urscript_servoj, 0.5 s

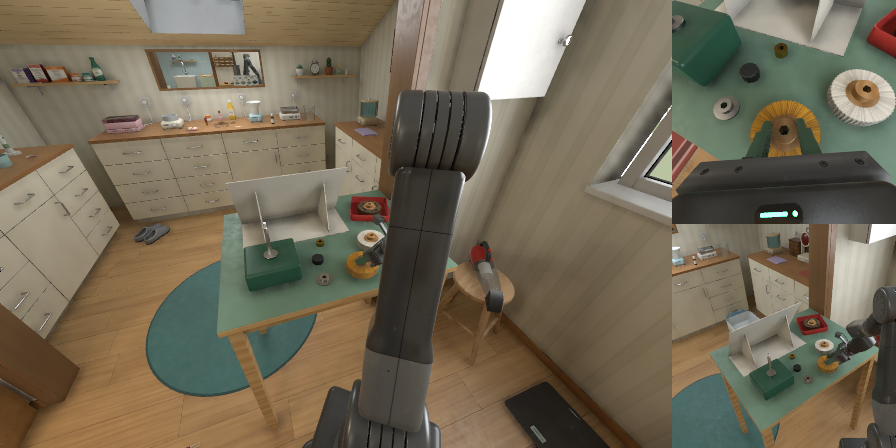R joints -5 31 98 57 46 77, 514 138 56, 25 63 -74, 92 -38 0, 35. Torso joints 394. Base. Camera -85 29 613, 78 26 -57, 32 -95 0
servoj([-0.0851, 0.5427, 1.7030, 1.0026, 0.7943, 1.3498])
rq_move(174)
set_torso([0.394])
set_base([0.000, 0.000, 0.0000])

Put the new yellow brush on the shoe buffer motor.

servoj([-0.2528, 0.3355, 1.6847, 0.8397, 0.8069, 1.7188])
rq_move(254)
set_base([0.000, 0.000, 0.0002])
